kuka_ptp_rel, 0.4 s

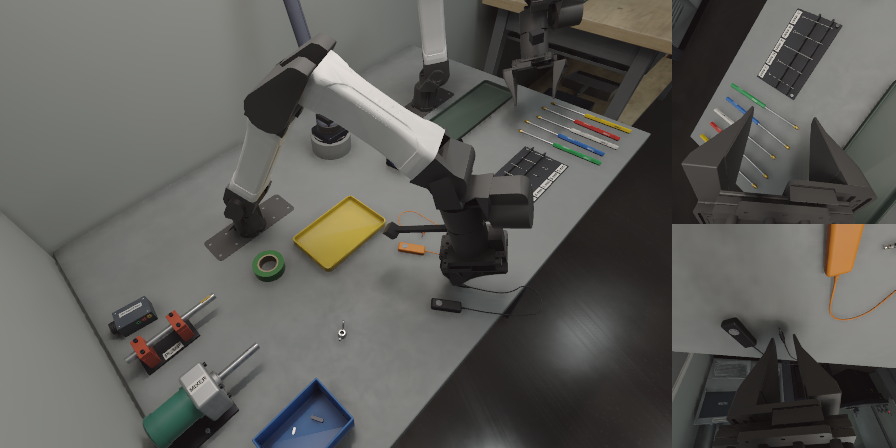R joints 24 28 92 39 87 -6, 455 -119 27, 32 19 -93, -51 86 1, 24. L joints -40 -12 132 49 53 72, 324 344 110, 51 -36 -78, -85 -38 -38, 75. Camera 600 -499 626, -50 40 -77, 69 72 -7

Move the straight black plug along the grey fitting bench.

R: PTP_REL {A1 -0.36, A2 3.81, A3 -3.04, A4 -0.52, A5 -0.26, A6 -0.30}
